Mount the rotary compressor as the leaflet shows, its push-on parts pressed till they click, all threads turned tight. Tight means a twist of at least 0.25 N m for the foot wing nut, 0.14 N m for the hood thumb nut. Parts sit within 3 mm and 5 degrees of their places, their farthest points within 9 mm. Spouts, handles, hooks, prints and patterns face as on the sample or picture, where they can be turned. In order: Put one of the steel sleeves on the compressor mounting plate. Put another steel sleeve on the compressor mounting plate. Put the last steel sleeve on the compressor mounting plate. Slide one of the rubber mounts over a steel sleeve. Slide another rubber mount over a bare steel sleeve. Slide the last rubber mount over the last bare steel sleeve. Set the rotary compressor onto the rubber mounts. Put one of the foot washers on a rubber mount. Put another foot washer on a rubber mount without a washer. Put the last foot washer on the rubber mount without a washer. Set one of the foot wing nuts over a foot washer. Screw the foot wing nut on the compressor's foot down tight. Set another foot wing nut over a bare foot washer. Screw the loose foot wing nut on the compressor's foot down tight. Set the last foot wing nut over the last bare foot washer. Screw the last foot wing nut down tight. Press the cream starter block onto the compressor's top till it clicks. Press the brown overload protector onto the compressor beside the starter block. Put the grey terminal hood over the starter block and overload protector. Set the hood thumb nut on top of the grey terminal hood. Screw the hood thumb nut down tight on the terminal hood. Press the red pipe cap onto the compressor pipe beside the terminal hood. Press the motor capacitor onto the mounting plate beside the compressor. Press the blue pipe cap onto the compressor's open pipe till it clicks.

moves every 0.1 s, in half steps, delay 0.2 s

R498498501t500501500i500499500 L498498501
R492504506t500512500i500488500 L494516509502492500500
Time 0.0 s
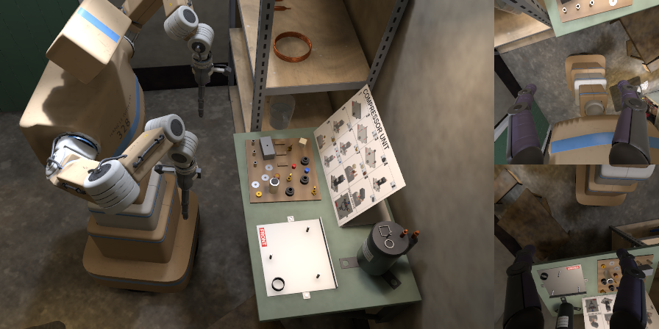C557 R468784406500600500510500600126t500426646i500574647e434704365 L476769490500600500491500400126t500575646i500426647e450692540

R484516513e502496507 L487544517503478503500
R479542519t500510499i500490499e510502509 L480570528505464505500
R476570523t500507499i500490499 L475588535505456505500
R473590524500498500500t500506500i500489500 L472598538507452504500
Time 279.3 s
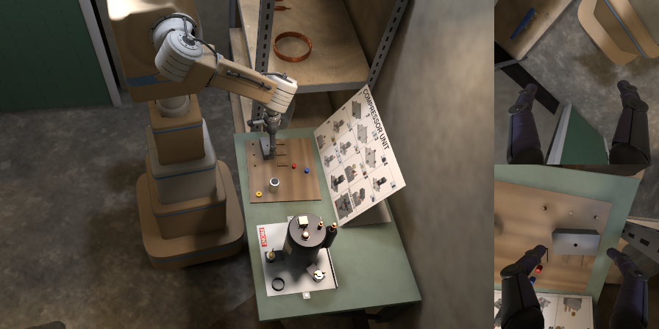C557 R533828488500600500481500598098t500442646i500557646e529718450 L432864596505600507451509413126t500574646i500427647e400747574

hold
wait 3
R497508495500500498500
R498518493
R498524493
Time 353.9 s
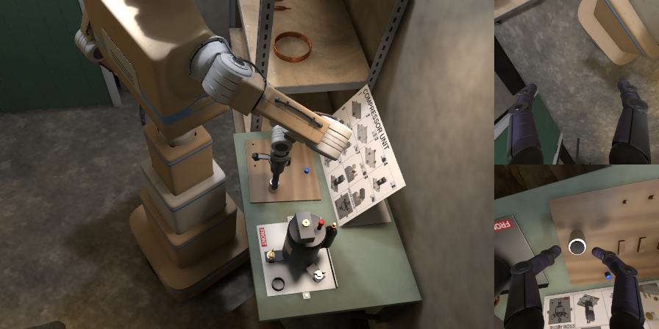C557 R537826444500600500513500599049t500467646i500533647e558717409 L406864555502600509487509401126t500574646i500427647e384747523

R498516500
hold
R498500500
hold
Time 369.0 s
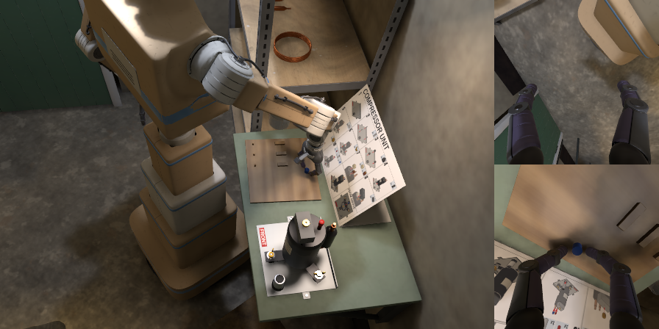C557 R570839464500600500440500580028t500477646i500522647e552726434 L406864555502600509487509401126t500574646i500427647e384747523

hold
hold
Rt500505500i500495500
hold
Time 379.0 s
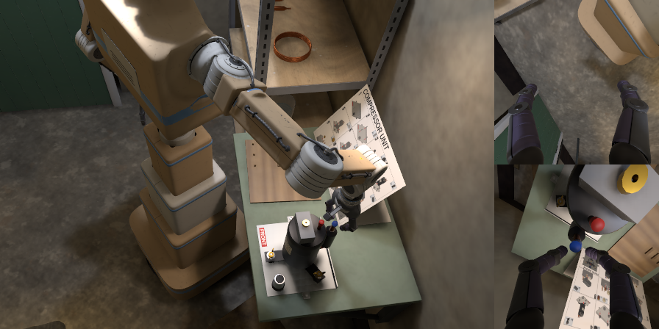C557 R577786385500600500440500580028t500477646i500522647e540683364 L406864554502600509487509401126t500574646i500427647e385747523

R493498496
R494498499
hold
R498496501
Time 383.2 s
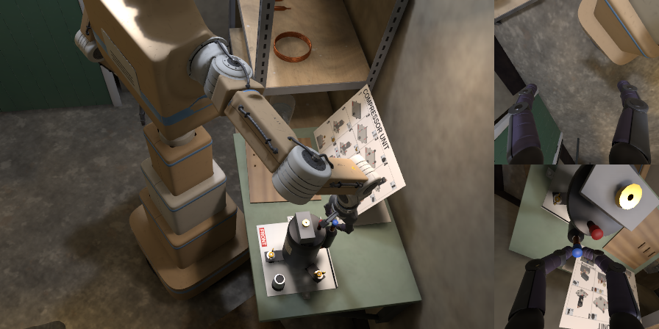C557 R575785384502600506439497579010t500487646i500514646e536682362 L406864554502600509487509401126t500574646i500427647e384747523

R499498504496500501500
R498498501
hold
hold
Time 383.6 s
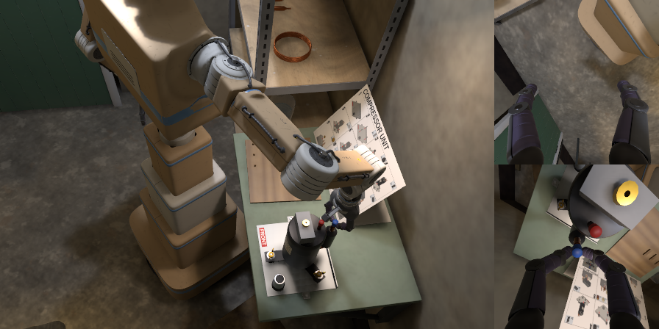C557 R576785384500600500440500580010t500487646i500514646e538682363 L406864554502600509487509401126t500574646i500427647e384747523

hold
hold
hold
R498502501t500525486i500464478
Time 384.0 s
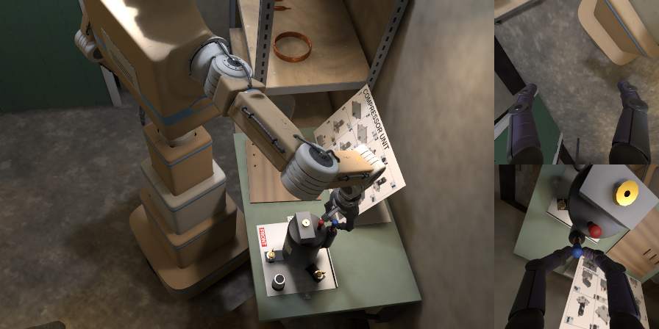C557 R576785384500600500439500580010t500487646i500514646e538682363 L406864554502600509487509401126t500574646i500427647e384747523

R498508501502500499500t500536475i500451460
R498512501t500537474i500450458
R498512501t500536475
R498512501502500499500
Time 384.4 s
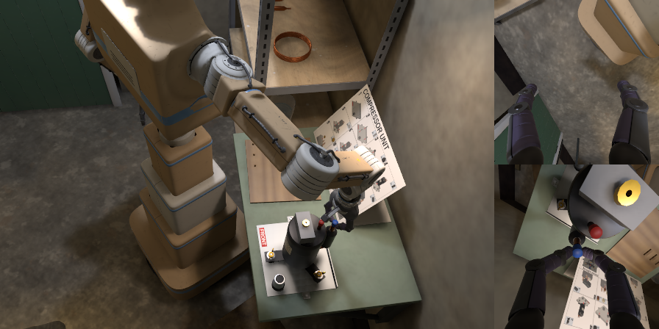C557 R575786384501600501440500580009t500489645i500514646e538683363 L406864554502600509487509401126t500574646i500427647e384747523

R498516501t500535476i500450459
R498520501502500500500
R498524501502500500500
hold
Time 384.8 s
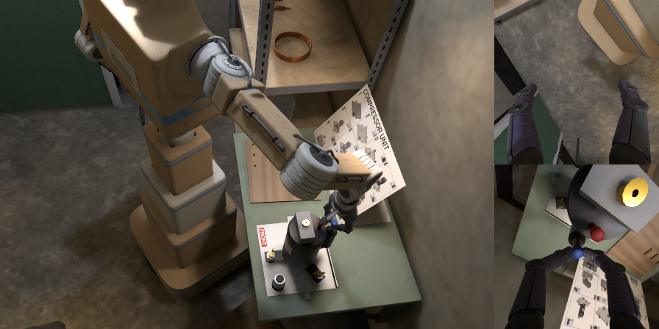C557 R576788384502600502440499580008t500489644i500513645e538683363 L406864554502600509487509401126t500574646i500427647e384747523

R498522501t500535476i500451462
hold
hold
R500512502
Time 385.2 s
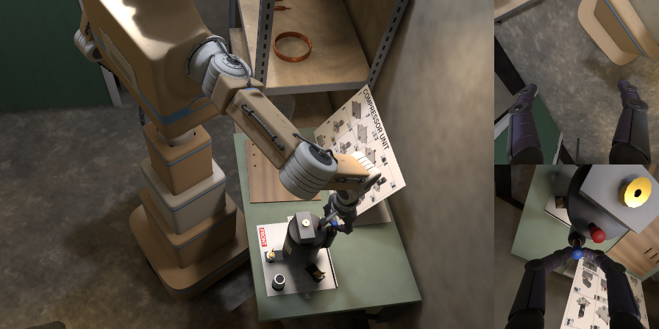C557 R576788384502600503440499580008t500488644i500513644e538683363 L406865555502600509487509401126t500574646i500427647e384747523

R500504502
R500500502
R498496501
R498496501
hold
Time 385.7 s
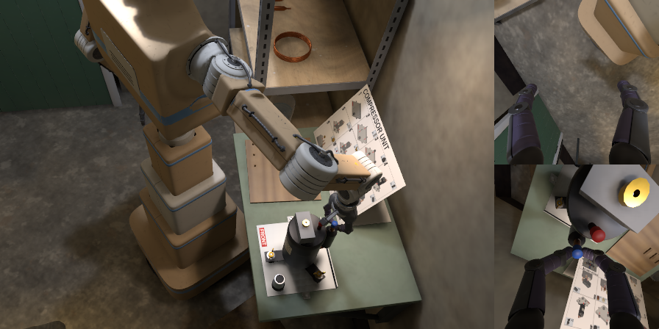C557 R576787384501600503440498580008t500489644i500513645e537683363 L406864554502600509487509401126t500574646i500427647e384747523

Ri500451460
hold
R500496502
R500494502
R500492502
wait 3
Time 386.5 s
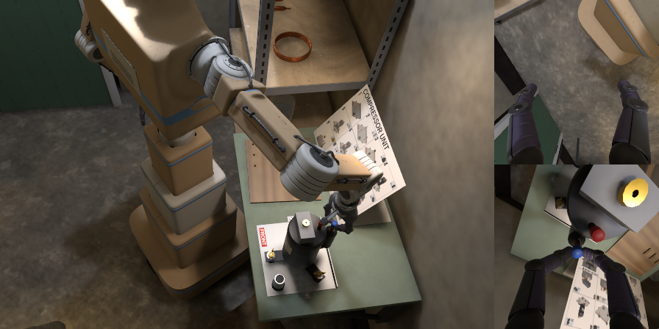C557 R576787384501600503440498580008t500488644i500513645e537682363 L406864554502600509487509401126t500574646i500427647e384747523

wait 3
R498492501t500520490i500470484
R498490501t500499500i500499500
Rt500498500i500502500
R500488502t500497500i500503500
R498476501t500490500i500509500
R495466503t500474500i500524500
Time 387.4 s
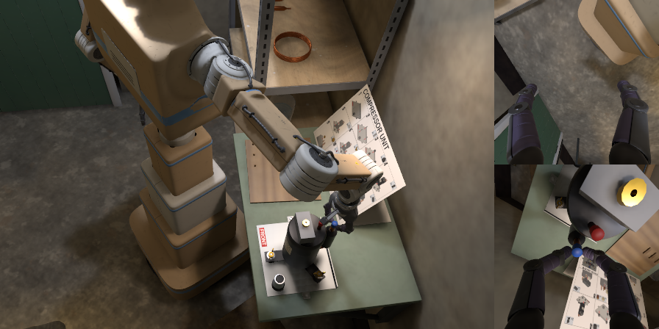C557 R576786384502600503440498580015t500485645i500517646e537682363 L406864554502600509487509401126t500574646i500427647e384747523

R490458514500498500500t500475500i500525500
R483458533500494500500t500484500
R472476563500490500500i500508500
R461494587500486502500
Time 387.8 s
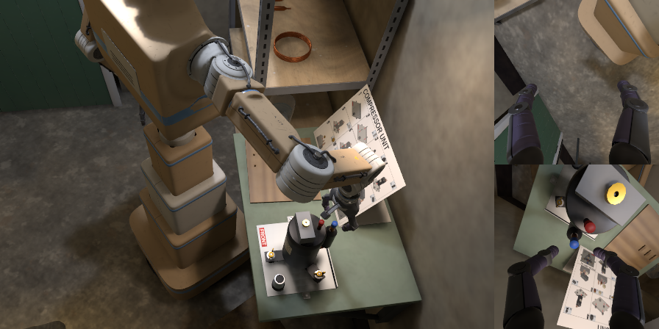C557 R574778389502600503437499578066t500458646i500541646e534680361 L406864554502600509487509401126t500574646i500427647e384747523

R459500597497484503500
R458496599495486503500
R457492594498486501500t500499500
R459488589502484500500
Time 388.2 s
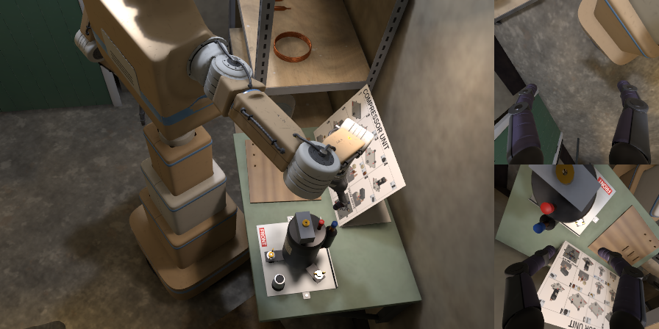C557 R566778406501600501430500572068t500458646i500543646e542683366 L406864554502600509487509401126t500574646i500427647e384747523

R460484576502484500500
R465480563500488500500
R472478546498490501500e534500536
R479478534498492501500
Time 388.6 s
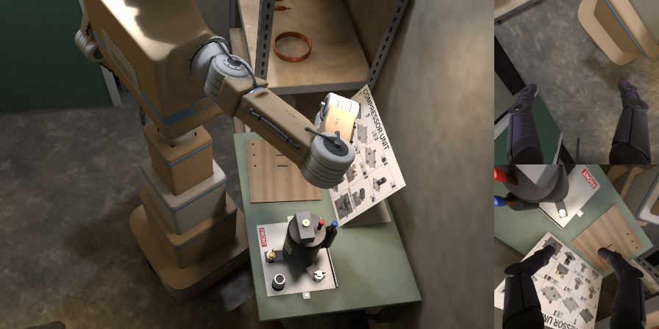C557 R558775423501600501423500564069t500457646i500543646e550687374 L406864554502600509487509401126t500574646i500427647e384747523

R487484519
hold
hold
hold
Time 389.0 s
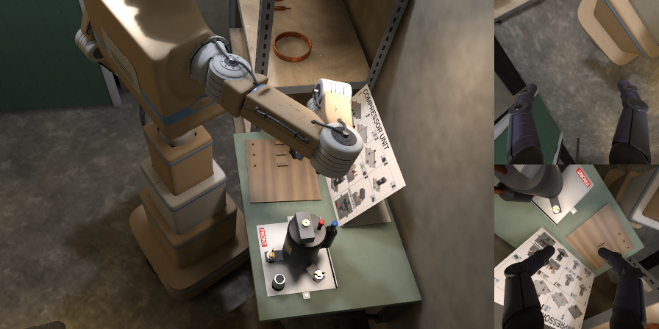C557 R556772427500600500421500561069t500457646i500543646e554686378 L406864554502600509487509401126t500574646i500427647e385747523

hold
hold
hold
hold
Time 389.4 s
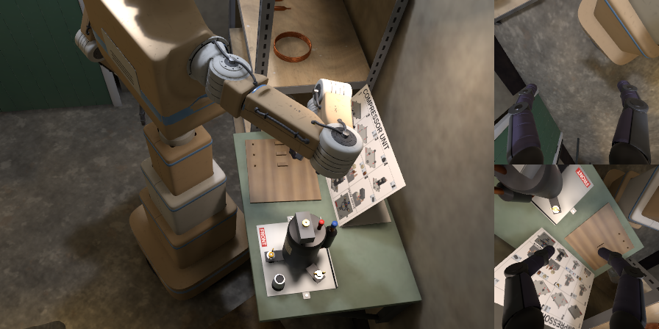C557 R556772427500600500421500561069t500457646i500543646e554686378 L406864554502600509487509401126t500574646i500427647e385747523

hold
hold
hold
hold
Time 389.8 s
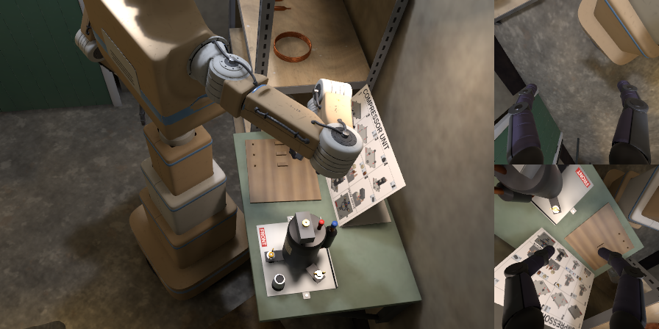C557 R556772427500600500421500561069t500457646i500543646e554686378 L406864554502600509487509401126t500574646i500427647e385747523

hold
hold
hold
hold
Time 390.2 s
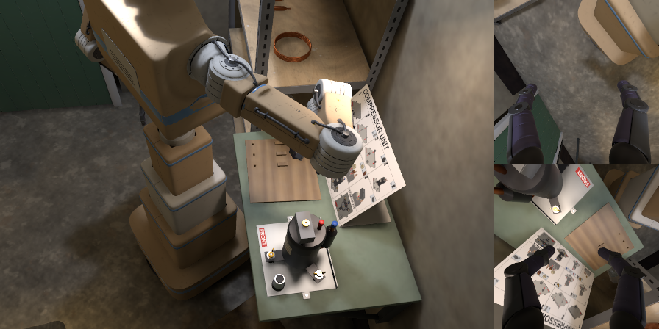C557 R556772427500600500421500561069t500457646i500543646e554686378 L406864554502600509487509401126t500574646i500427647e385747523

done
